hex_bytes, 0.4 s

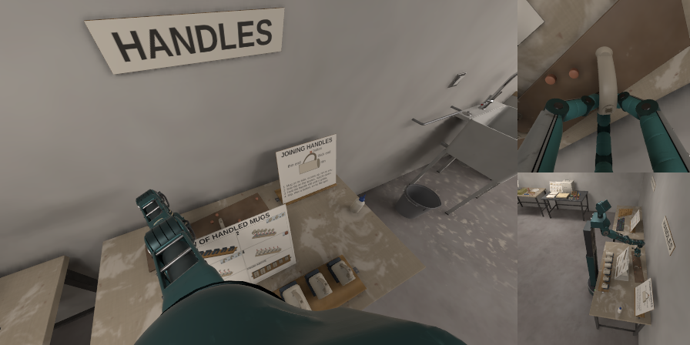R -355 786 351, -11 98 17, -76 -19 62, 8, tips 0 -12 151, 10 6 152, -12 7 152. Base. Head -24 48. Camera 866, 0 74 67, 100 0 0

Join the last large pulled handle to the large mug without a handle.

7F682A73B800800800FFF80080080080080080080C8007FF800800800800800
